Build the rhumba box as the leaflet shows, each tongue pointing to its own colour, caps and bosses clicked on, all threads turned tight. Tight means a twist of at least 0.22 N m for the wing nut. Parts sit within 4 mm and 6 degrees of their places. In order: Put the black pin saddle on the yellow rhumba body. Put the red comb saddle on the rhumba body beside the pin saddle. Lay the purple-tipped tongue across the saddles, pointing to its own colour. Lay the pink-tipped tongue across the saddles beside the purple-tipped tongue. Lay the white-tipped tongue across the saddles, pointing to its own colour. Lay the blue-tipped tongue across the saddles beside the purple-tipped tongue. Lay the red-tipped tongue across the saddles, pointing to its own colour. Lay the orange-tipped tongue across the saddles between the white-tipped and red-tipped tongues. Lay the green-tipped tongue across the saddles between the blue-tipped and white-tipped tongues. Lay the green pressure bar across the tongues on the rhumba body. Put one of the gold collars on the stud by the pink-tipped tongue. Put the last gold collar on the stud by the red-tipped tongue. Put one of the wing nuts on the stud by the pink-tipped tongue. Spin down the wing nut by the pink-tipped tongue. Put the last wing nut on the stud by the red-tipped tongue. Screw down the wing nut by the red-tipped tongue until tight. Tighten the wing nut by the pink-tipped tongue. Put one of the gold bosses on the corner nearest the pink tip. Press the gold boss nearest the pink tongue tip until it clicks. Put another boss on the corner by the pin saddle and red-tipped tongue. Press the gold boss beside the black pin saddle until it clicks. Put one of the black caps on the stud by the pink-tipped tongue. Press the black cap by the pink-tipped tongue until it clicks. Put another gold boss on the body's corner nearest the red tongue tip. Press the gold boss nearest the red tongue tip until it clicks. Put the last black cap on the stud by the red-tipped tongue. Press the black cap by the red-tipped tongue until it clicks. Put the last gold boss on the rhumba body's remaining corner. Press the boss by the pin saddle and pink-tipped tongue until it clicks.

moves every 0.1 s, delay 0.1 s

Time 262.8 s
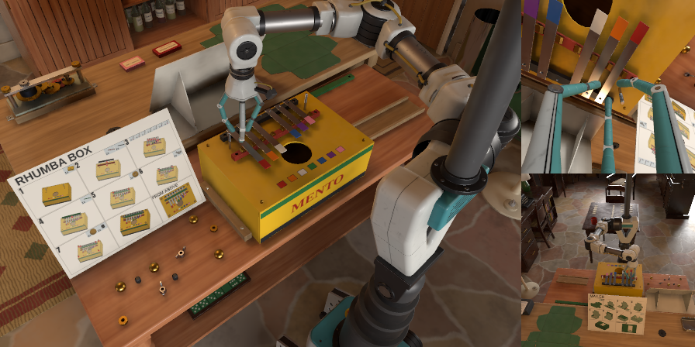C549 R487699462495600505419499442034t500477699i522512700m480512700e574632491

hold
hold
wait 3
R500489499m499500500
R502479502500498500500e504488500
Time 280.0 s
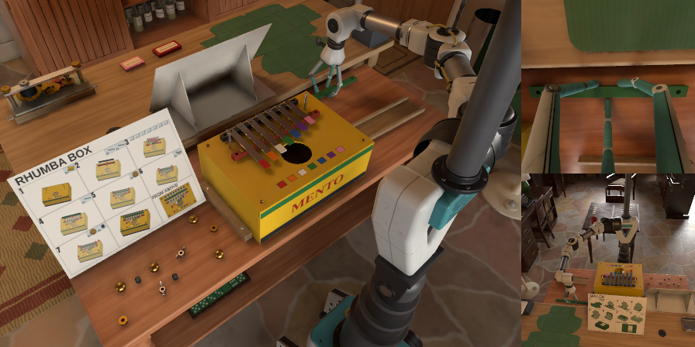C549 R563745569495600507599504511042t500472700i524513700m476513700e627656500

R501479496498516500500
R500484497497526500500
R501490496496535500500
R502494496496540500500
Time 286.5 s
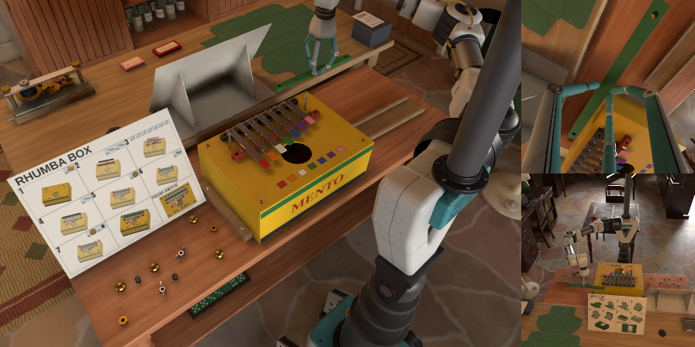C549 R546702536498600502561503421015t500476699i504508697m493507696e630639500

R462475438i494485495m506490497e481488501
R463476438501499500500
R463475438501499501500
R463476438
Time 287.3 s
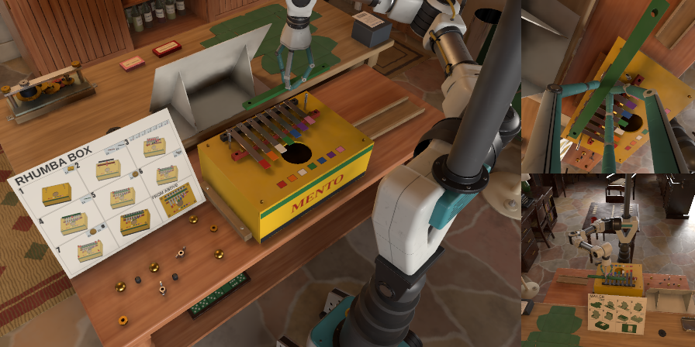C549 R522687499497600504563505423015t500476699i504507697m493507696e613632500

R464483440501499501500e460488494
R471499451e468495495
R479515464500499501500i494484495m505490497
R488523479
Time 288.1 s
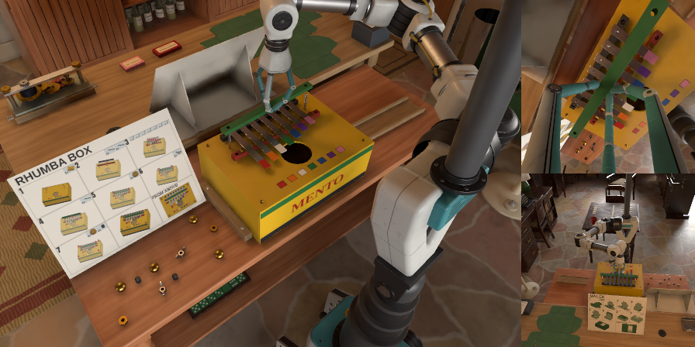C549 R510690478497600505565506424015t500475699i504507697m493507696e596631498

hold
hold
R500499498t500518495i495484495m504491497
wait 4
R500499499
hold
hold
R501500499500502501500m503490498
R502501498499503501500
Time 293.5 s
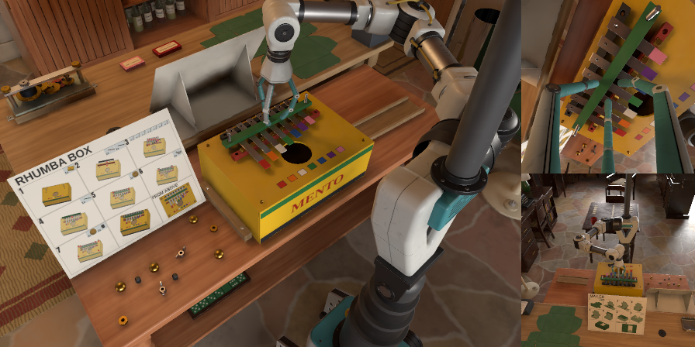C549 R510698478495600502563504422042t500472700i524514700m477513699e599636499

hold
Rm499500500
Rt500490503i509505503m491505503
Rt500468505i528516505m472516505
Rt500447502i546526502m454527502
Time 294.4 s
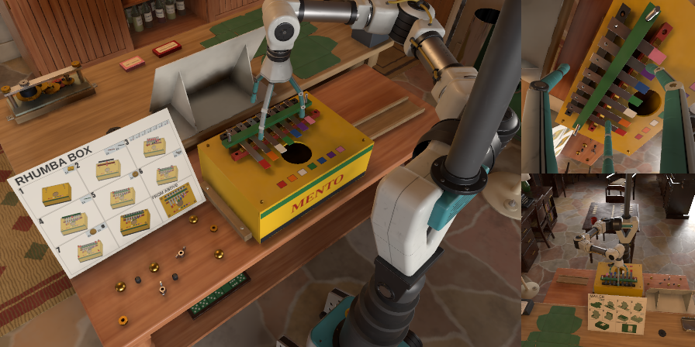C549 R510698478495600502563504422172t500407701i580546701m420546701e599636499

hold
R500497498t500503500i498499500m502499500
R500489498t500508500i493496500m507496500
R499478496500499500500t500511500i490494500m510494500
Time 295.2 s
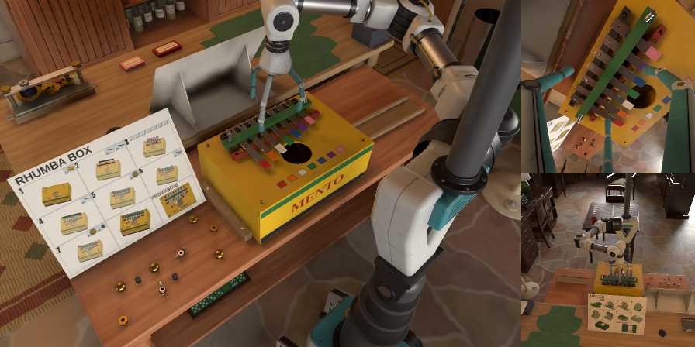C549 R509691476495600501566504425147t500420699i570540699m431540699e597633499

R478491465501478499500t500513500i489494500m511494500
R477497463502476499500t500512500i489494500m511494500e469493490
R477500462501476498500t500513500i489494500m511494500e468496489
R476501462502475499500t500512500i489494500m511494500
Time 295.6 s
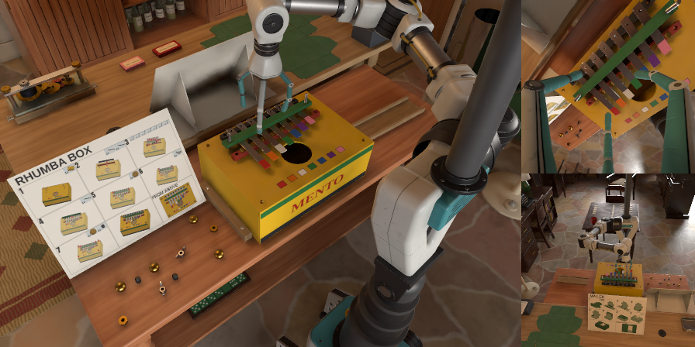C549 R502687465496600502583504444110t500439699i553531699m447531699e587630496

R476502462501475499500t500512500i489494500m511494500
R476503462501475499500t500512498i489494500m511494500
R476502462501476499500t500512489i490494492m510494491
R476502462501476499500t500512479i490494482m510494480
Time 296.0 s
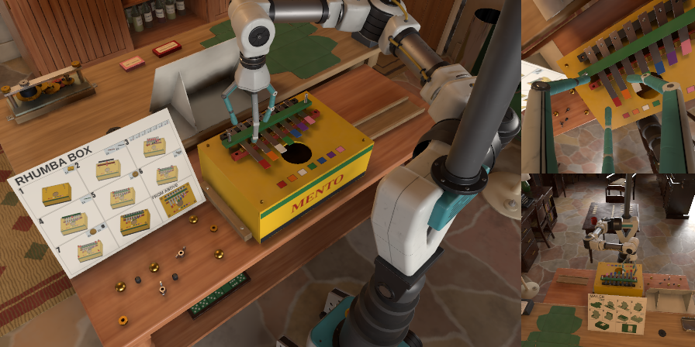C549 R496687455497600502594504465081t500454699i541524699m459524699e576629492

R477502461502475499500t500512473i490494471m510494471
R477502462501475498500t500511481i491494478m509495479
R477503462501475498500t500509491i492495488m508495489
R476503462501476498500t500505496i493496498m506496497
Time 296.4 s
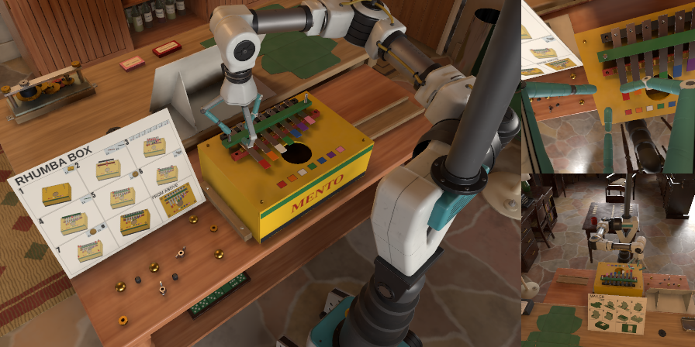C549 R487688442498600503600502494042t500473668i524514669m476514669e565629486

R476505462501476499500t500502500i498499500m502499500
R476507462501476499500t500507497i493496496m507496497
R477510463501476499500t500500501i501500499m499500500
R478514464501477499500i502501501m498501501
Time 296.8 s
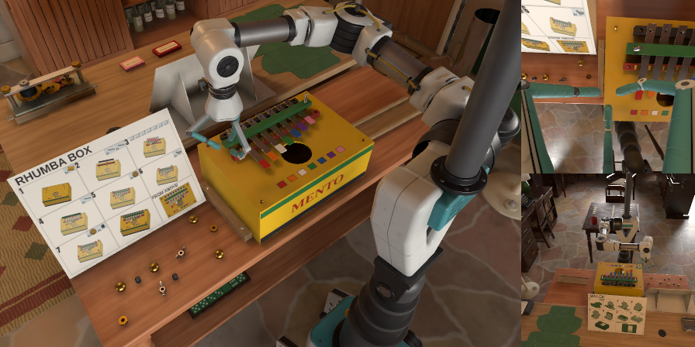C549 R480690431499600504598500521026t500480665i517510666m483510666e555629478

R479518466501478499500
R480522468501479499500
R482526471500481499500
R485531475500484499500
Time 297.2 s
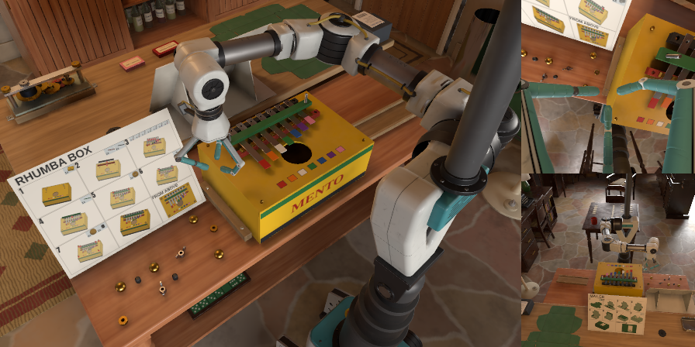C549 R473696421500600505590498543034t500477667i520511668m480512668e546631470

R488535480500487499500
R491538485500490500500
R495540490
R497542494500497500500
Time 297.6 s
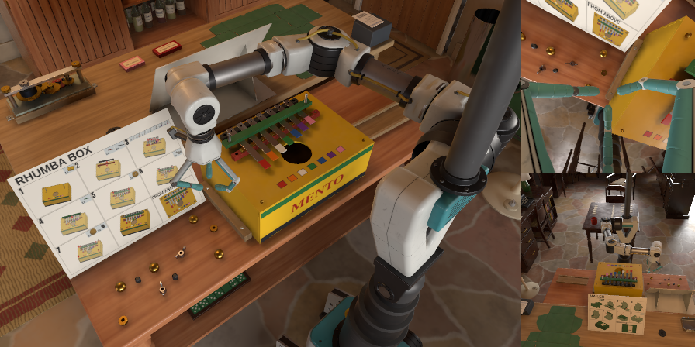C549 R470707415501600505583497556034t500477667i520511668m480512668e541637465

R499543497
R499543497
R500543498
R500542498
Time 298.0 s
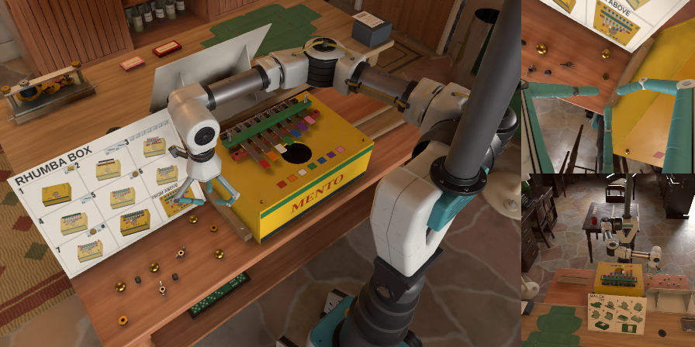C549 R469719414501600505582497557034t500477667i520511668m480512668e540644464

R501543499
R500542499
R500542499
R500541499
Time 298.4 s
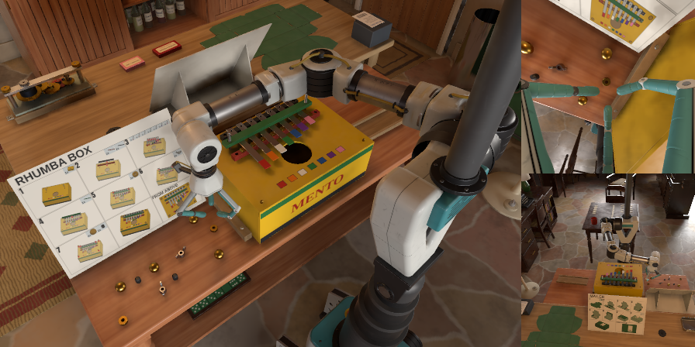C549 R469734414501600505582497557034t500477667i520511668m480512668e539651464

R501535499
R501526499
R500515499
R500507499
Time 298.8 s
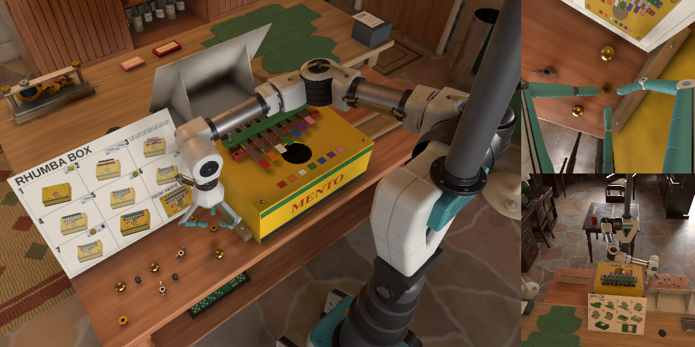C549 R469745414501600505582497557034t500477667i520511668m480512668e539657463

hold
hold
hold
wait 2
R500506499
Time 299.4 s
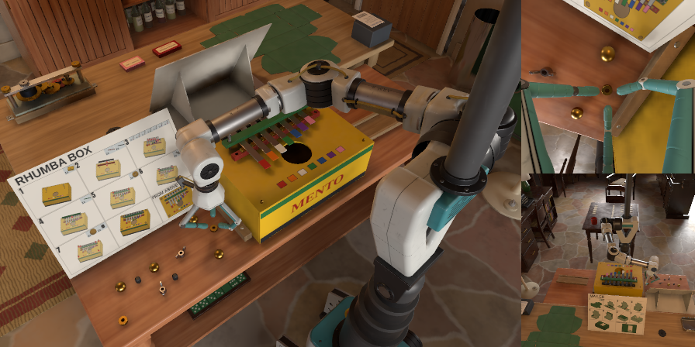C549 R469746414500600505582497557034t500477667i520511668m480512668e540658463

R500513499501499500500
R500518499
R500519498
R500516498
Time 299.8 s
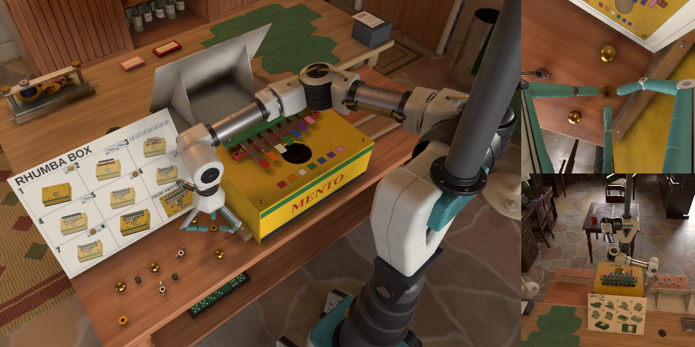C549 R469750414501600505582496558034t500477667i520511668m480512668e539660462

R500513499
R500508499
hold
hold
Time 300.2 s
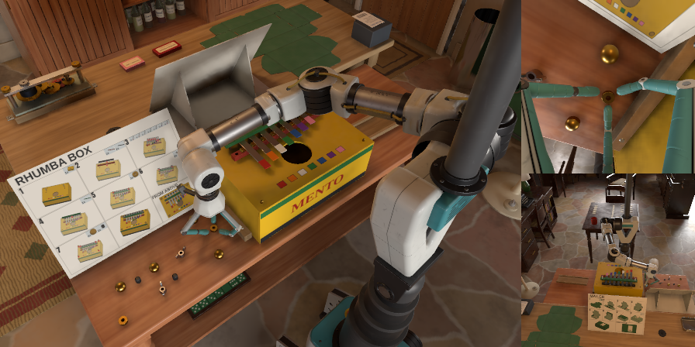C549 R469754414500600505582497558033t500477667i520511668m480512668e539662461

hold
Rt500504501i495498500m504498500
hold
Rt500504501i495497500m504498500
Rt500504501i496497500m504497500
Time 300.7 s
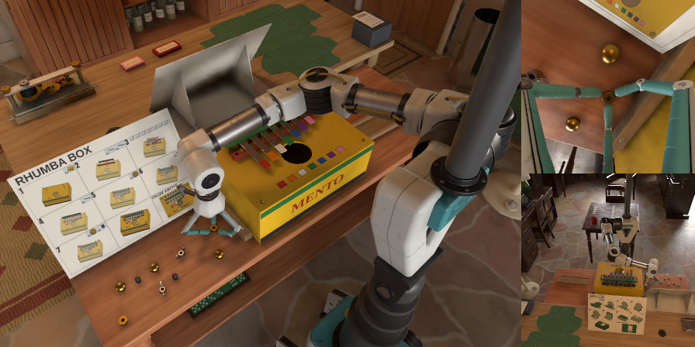C549 R469754414500600505582497558025t500481666i516510668m483510667e539662461

Ri496497500m504497500
Rt500504501i495497500m504498500
Rt500501500i498499498m502499499
Rt500503498i495498496m505498497
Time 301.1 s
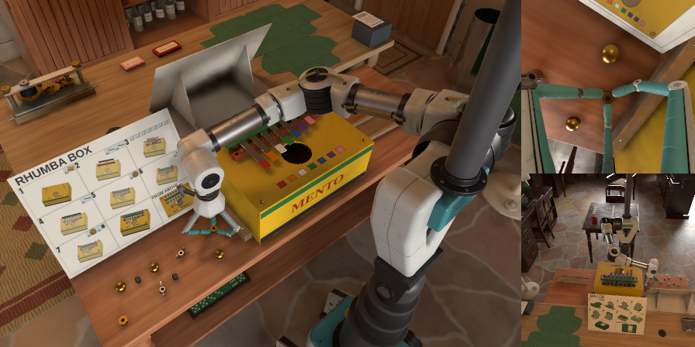C549 R469754414500600505582497558018t500485667i513507668m486508668e539662461

Rt500505497i492496495m508496495
Ri492495495
Rt500505498m508496496
Ri492496496
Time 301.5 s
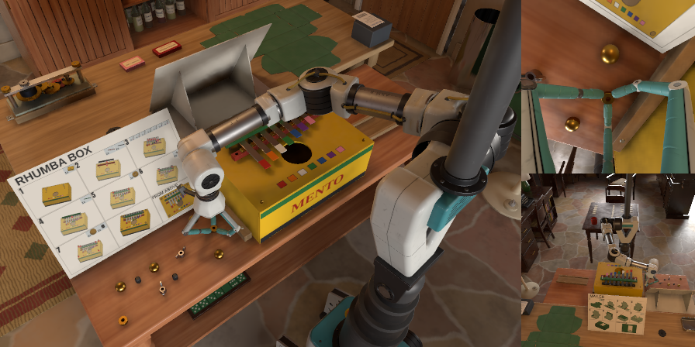C549 R469754414500600505582497558017t500486665i513507667m486508667e539663461

hold
hold
R501490500
R501479500
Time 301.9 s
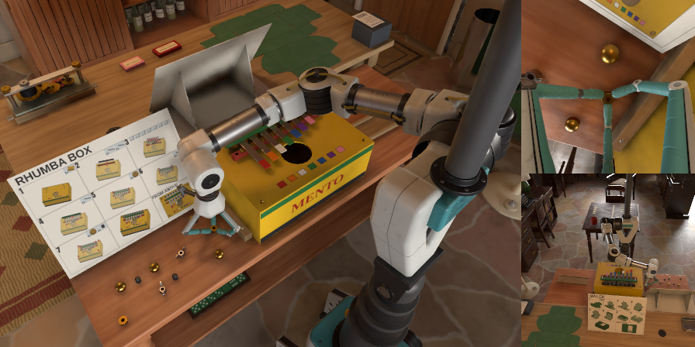C549 R469754414500600505582497558016t500486665i513507667m486508667e539662461

R500462499
R500449499
R501438500
R503432502
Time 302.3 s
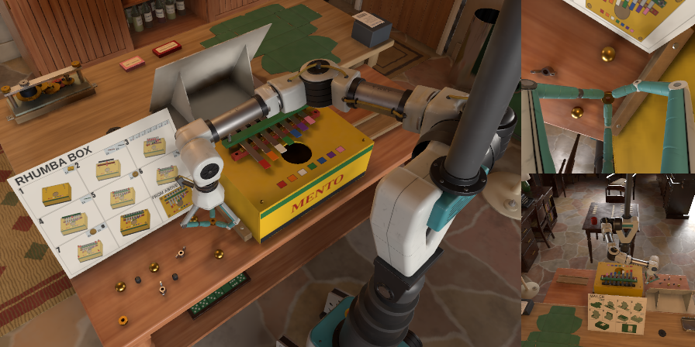C549 R469746414500600505582497558016t500486666i513507667m486508667e539658463

R507429507
R511430513500500500500
R519434522
R525441531
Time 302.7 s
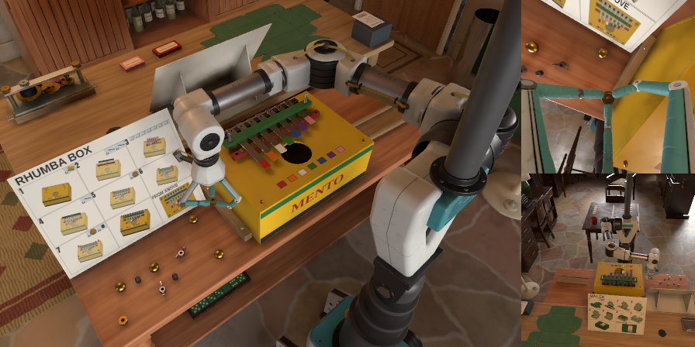C549 R471722417500600505582497558016t500486666i513507667m486508667e541646466

R533452540
R538462546
R541473551
R543481554
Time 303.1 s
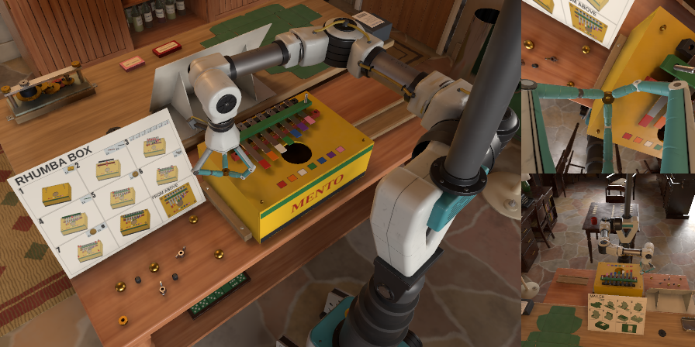C549 R481707429499600505582498558016t500486666i513507667m486508667e551638477

R545487556
R545490556
R545491556
R545491555
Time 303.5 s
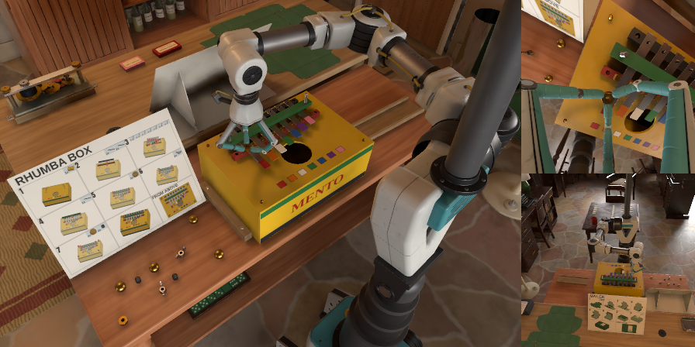C549 R495703447499600505582498558016t500486666i513507667m486508667e568636489

R545491555
R545491556
R545492556
R545492556
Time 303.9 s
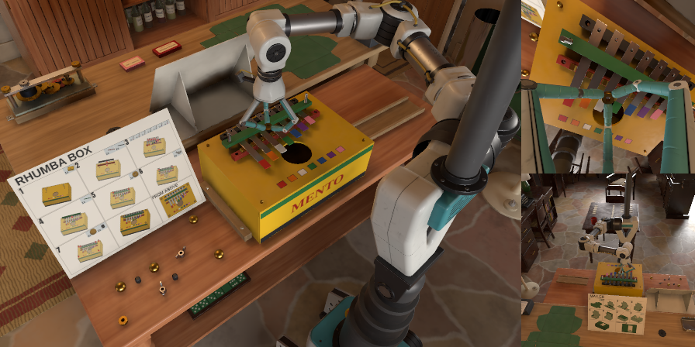C549 R507701463500600505582497558016t500486666i513507667m486508667e587636497

R545492556
R545491556
R545491555e557499504
R543492554e552498501
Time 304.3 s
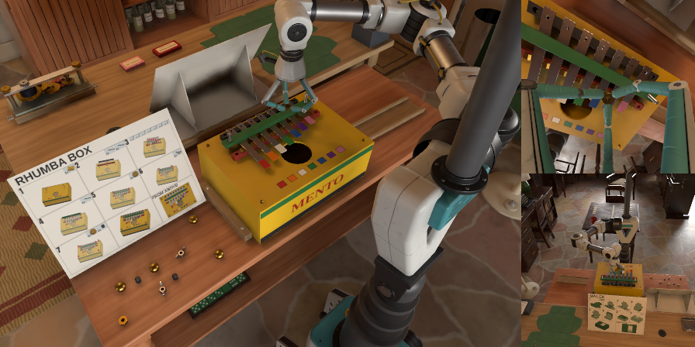C549 R523698483500600505582497558016t500486666i513507667m486508667e606636500

R539495548
R532499540
R522505526
R512509514501500499500
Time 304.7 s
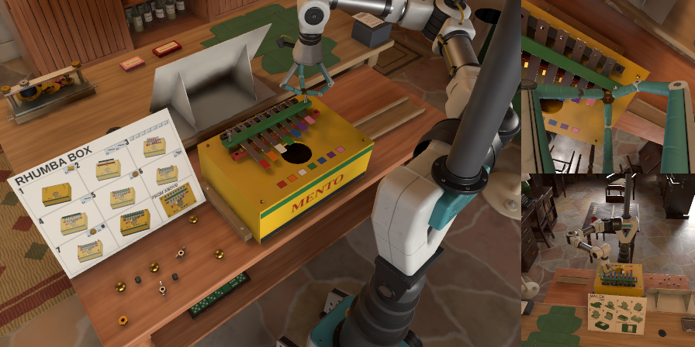C549 R533697497500600505582497558016t500486666i513507667m486508667e621636501

hold
hold
hold
hold
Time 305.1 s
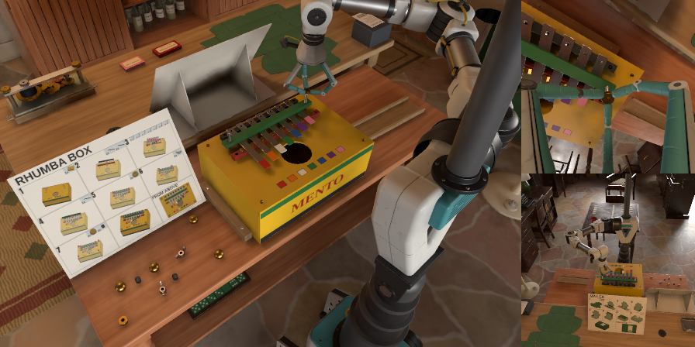C549 R537699501500600505582496558016t500486666i513507667m486508667e624637500

hold
R500499498i492497497
hold
hold
R499502499499500499500
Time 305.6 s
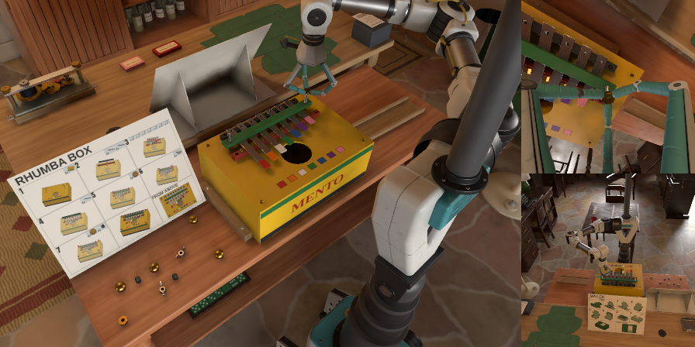C549 R537700501501600506582496558016t500486666i512507667m486508667e624637501

R499506499
R499510499
R499513499
R500516499
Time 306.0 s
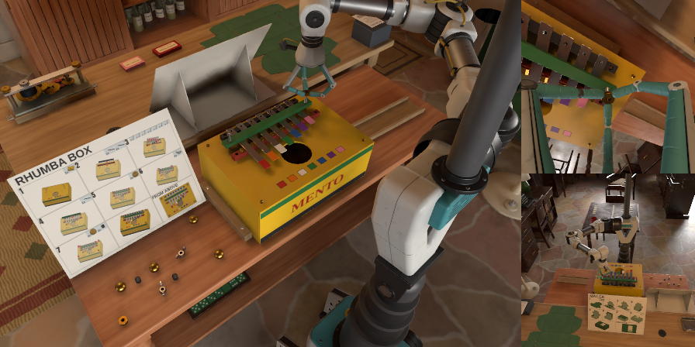C549 R536702501501600505582496558016t500486666i512507667m486508667e624638501

R500518499
R500517499
R500514499
R500509498
